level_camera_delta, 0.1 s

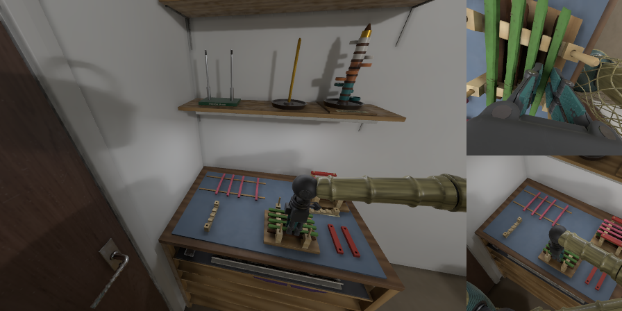R 252 602 413, 0 100 0, -20 0 -98, 18. Base. Camera 694, 0 51 86, 100 0 0

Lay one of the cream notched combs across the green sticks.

R500490500500500500500 B500500500
